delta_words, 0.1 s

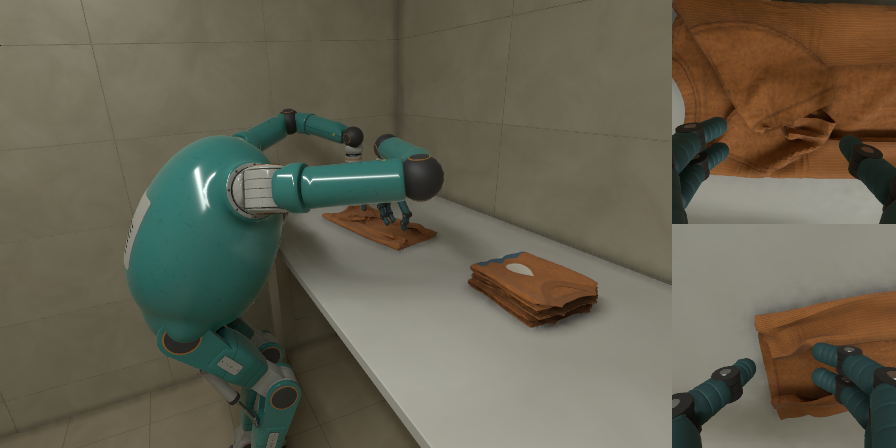R 160 410 1107, 12 98 13, -52 -5 85, 45, tips 0 -32 145, 12 31 146, -12 31 146. L 48 420 1358, 0 100 1, 52 1 -85, 92, tips 0 55 146, 12 -54 147, -12 -54 147. Base. Camera 490, -2 34 94, 100 5 0

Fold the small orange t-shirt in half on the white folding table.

R right 0 open 1t500500500i500501500m500500500 L right 11 up 20 near 1 tipaway 0 open 1t500501500i500500500m500500500
